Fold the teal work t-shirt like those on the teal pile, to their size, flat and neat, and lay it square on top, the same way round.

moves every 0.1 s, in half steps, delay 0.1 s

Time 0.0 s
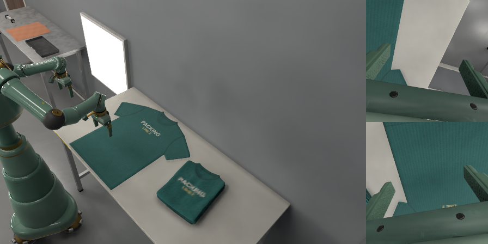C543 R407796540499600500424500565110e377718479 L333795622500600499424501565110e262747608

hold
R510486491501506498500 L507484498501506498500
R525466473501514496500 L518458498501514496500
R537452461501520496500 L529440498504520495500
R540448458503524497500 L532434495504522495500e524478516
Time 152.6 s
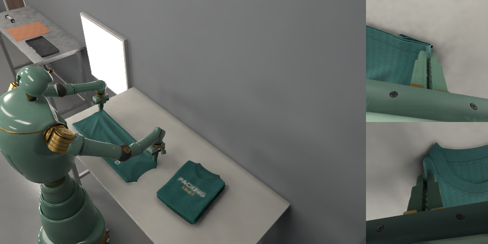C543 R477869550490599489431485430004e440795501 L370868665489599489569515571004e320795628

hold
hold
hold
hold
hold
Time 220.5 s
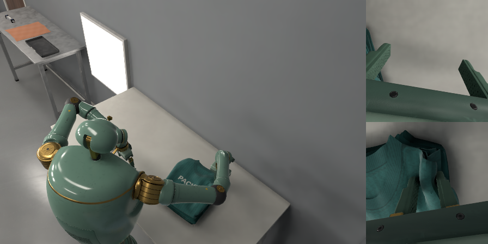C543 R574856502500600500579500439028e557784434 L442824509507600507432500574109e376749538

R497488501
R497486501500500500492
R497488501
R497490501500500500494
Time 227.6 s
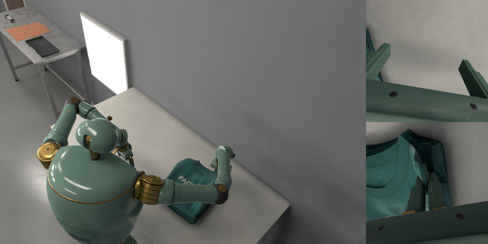C543 R574846502500600500579500439007e558781432 L442824509507600507432500574109e376749538

hold
hold
R499500497
hold
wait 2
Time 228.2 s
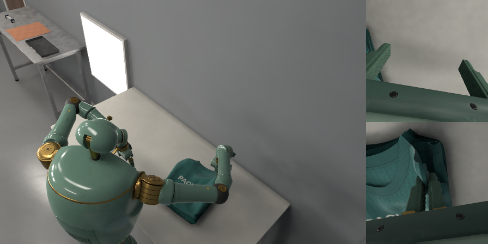C543 R574845502500600500579500439007e559780432 L442824509507600507432500574109e376749538

R499490497500506500500 L497500507499506502500
R498480493503512499500 L493500519501514503495
R495468490504516500500 L487500529502522505500
R492462486504520501500 L484502537502526505495
R492454482506526502500 L482502547503532508500
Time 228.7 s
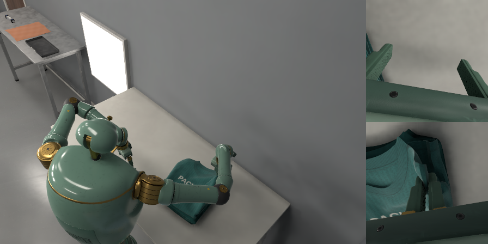C543 R573841501501600501575500434007e559778430 L440825513506600507439498579104e374750539

R493450478506530500500 L479502554503536510496
R492448476506532500500 L478502556503538510500
R492450476506532502500 L478502556503540510496
R491454473506532502500 L478502556505540510500
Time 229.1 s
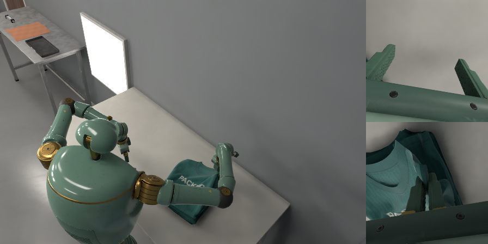C543 R572831497501600505560504420007e561773422 L436825523502600507461494592096e368752539

R492458471506532502495 L477502558505540510496
R491462469506532502500 L477502558505538508500
R491464469506534502500 L478502556503538508496
R490466466506534502500 L478502556503540510500
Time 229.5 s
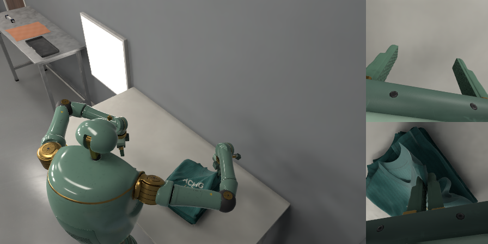C543 R570823491502600509540508409004e562767414 L432826535498600509489491599088e363754539

R490468464506532500500 L479502558505540510495
R491470462506532500500 L479502558505538510500
R492468460506532502500 L479502558505538508496
R493468458506532502500 L477502558505540508500
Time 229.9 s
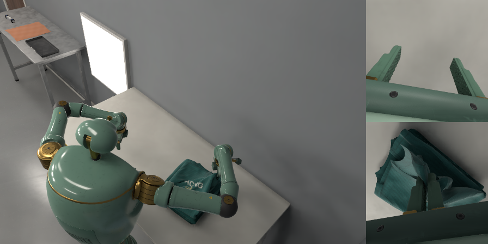C543 R568816484505599513517512402004e561760404 L428827547494599512518489598079e360756538

R491470458506532502500 L477502558503540510496
R490472455506532502500 L478502556503540510500
R490474453506532502500 L480502557505538510496
R491474451506532502500 L479502558505538508500
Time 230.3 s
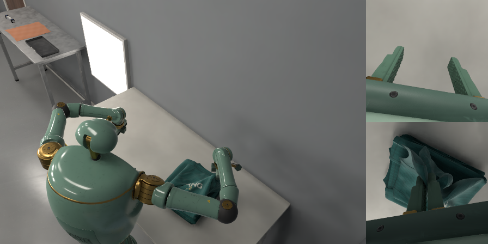C543 R567810475507598516494517402004e558753394 L424827559492598516546490588071e358759538

R491476451506534502500 L480502557503540508496
R490476449506534500500e469470447 L479502558503540510500
R491478447504532500500 L479500558505540510495
R491480445506532502500 L480500557505540508500
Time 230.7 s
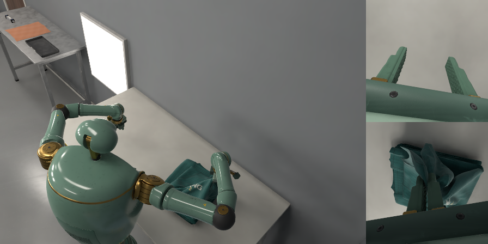C543 R565805465511598518471521407004e553745383 L419828572491598520570492571063e356762538

R490482443506532502500 L480502557505540508496
R491482441506532502500 L480502557503538510500
R490486443504532501500 L481502555503538510497
R491490447504528501500 L485500550503534508500
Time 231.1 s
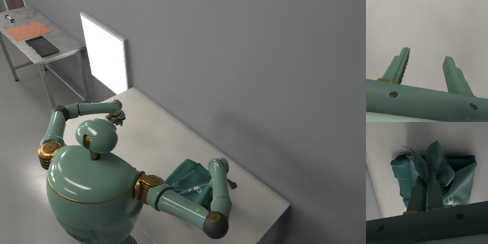C543 R563801454515597520451524417004e544738372 L415828584491597525587495549054e356764537

R493492452504524500500 L486502542504530506500
R494494461504518501500 L490500532502524505500
R494496472504514501500e472498478 L491500524503516503500
R497498486502508501500e487504489 L495500513502508501500
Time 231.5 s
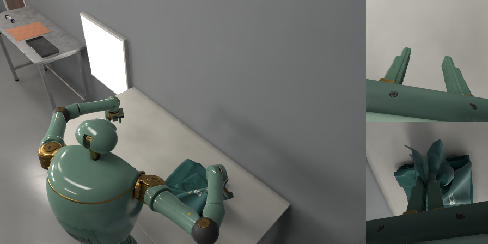C543 R561799444518596520437527427004e534734364 L412829593493596528596499528051e357766537

R500500494
hold
hold
hold
hold
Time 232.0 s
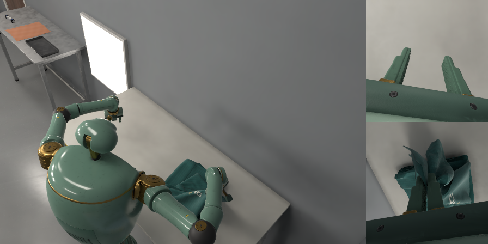C543 R561799442518596520434527430004e532734362 L412829595493596529597499525051e357766537

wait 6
R499498502
B500500499
R499498504 B500500498
R500500504500500500500 B500500497
R500500506 B500500496
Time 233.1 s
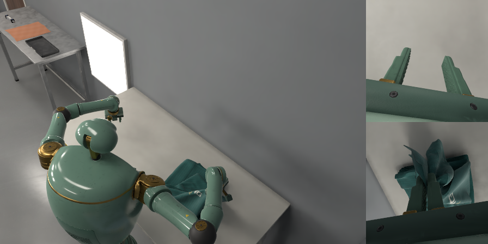C543 R561799442518596520434527430004e533734362 L412829595493596529597499524051e357766537

R499498508500498500500 B500500495
R498498510 B500500494
R498500512500498500500 B500500494
R499500514500496500500 B500500493
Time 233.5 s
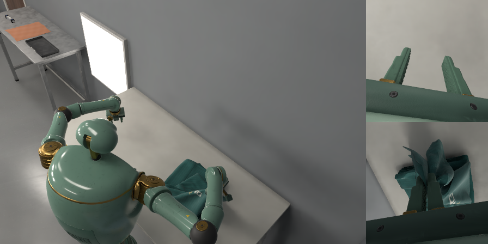C543 R561799442518596519434527430004e533734362 L415829595494596529597499523051e358766538

R499498514 B500500492
R498498516500498500500 B500500491
R497498518500496500500 B500501490
R498498521 B500501489
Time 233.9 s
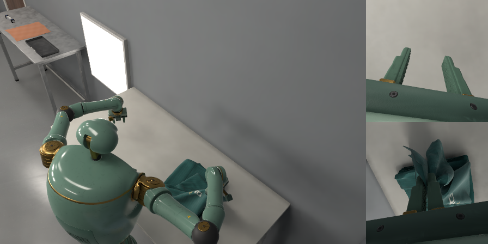C543 R561799442518596519434527430004e535735362 L419829595495595529598499521051e361766540

R496500522502496501500 B500500488
R498500523502496501500 B500500488
R499498523500494500500 B501500487
R497498525500494500500 B501500486
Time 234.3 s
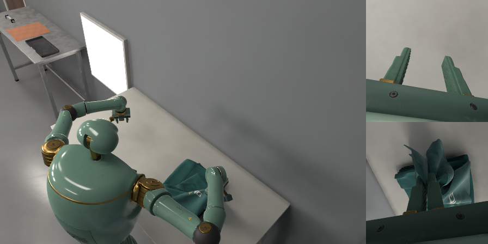C543 R561799443518596520434527430004e536736361 L424829595496595529599499517051e365766542

R495500528500494500500 B500500485
R497500529500494500500 B500501485
R495498528501494498500 B500501484
R497498531503494499500 B500500483
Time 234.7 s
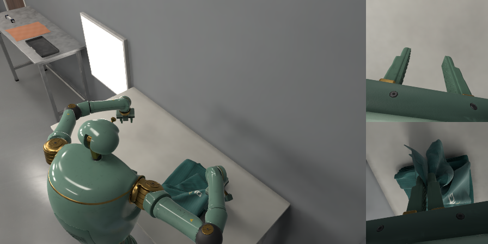C543 R561799443518596519434526429004e538737361 L431829595497595530599499513051e369766544

R496498533502494501500 B500500482
R498500533500494500500 B500500482
R495498535500494500500 B500500481
R494498536500492500500 B500501481
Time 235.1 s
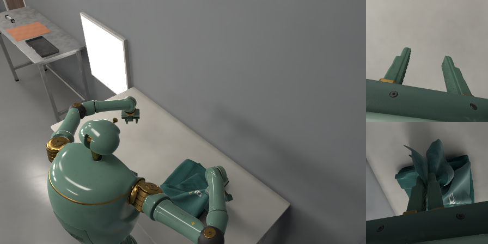C543 R561799442519596519434527430004e540740360 L440829595498595530600499508051e375766547

R494498538500492500500 B501501480
R496500539500492500500 B501500480
R497500540502492501500 B500500479
R496500539502492501500 B500501478
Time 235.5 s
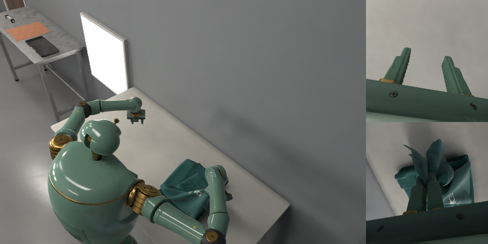C543 R561799443518596519434526429004e542745360 L449829594500596530600499502051e382766550

R493498540501492498500 B500501477
R493498545501492498500 B500500477
R496498543500492500500 B500500477
R496500543500492500500 B501500477
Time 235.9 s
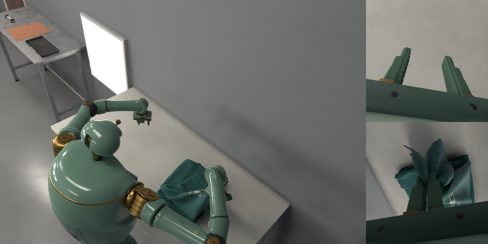C543 R561799443519596520434527430004e544752360 L460829592502596530600499495051e390766552

R493498545500490500500 B500501476
R493498546500490500500 B500501476
R493498545500490500500 B500501475
R495500545500492500500 B501500475
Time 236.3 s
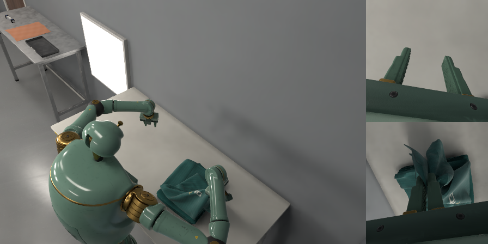C543 R561799443518596519434527429004e545761361 L471829589504595529599499489051e398766555

R496500548500492500500 B500500475
R494500549500490500500 B500500475
R492498548503490499500 B500501474
R492498548503490499500 B501501474
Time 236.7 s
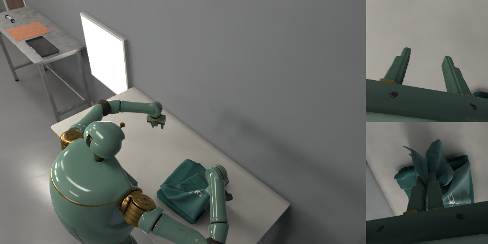C543 R561799443518596519434526429004e545768364 L483829585506596529598499481051e407766556

R494498549500490500500 B501501474
R494498549500490500500 B500500474
R494498549500490500500 B500500473
R493498546501490498500 B500500473
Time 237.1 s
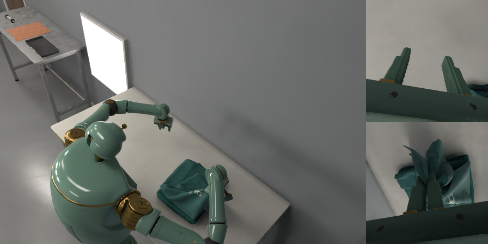C543 R561799443518596519434526430004e544771365 L494829581508596528597499474051e417766557

R494498549501490498500 B500501473
R493500551500490500500 B500501473
R493498551502490501500 B501501474
R493498551502490501500 B501500474
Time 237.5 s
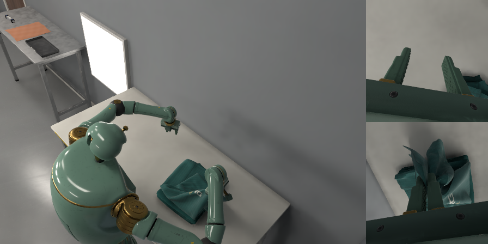C543 R561799443518596519434526430004e542774366 L506829575511596528594499466051e427766558

R494498549500490500500 B500500473
R494498549500490500500e509512549 B500500473
R492498548501490498500 B500501474
R492498548501490498500 B500501474
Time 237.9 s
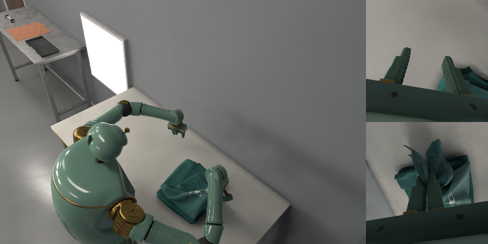C543 R561799443518596519434526430004e540775367 L517829568513595527591499459051e437766557

R494500549500490500500 B500501474
R494498549502490501500 B501500474
R494498547502490501500 B501500474
R493498546501490498500 B500501475
